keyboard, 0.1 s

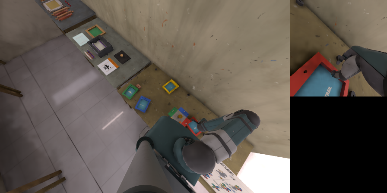R 577 1063 114, 5 100 -7, 84 0 54, 14, tips 16 26 124, 16 67 125, 6 44 74. Base. Camera 1901, 0 93 36, 100 0 0

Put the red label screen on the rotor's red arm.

> f5 x11
